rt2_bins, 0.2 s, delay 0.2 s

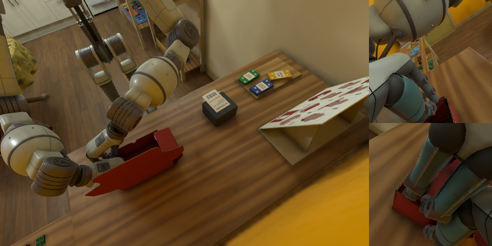R 636 -179 29, -1 -16 -99, 6 98 -16, 4, tips 22 47 151, 29 71 153, 6 71 152. L 576 -167 95, 0 -17 -99, -1 99 -17, 0, tips 20 -49 151, 31 -63 154, 5 -61 153. Base. Camera 952 35 688, -49 18 -85, 50 86 -11

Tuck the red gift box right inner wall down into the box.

0 128 128 128 128 128 128 255 128 128 128 128 128 128 128 128 128 128 128 147 128 128 128 255 128 128 128 128 128 128 128 128 128 128 128 128
